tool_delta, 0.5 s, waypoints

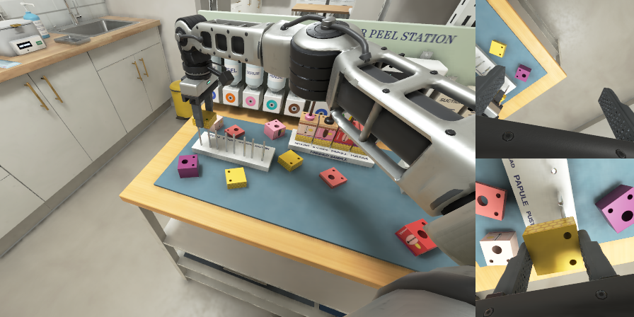R -95 316 484, 0 100 0, -35 0 -94, 51. L -165 3 172, 0 100 0, -94 0 -34, 110. Base. Head -20 45. Camera 444, 0 71 71, 100 0 0

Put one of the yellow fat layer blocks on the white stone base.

R501499526500500500494 L500500500 B500500500 E500500
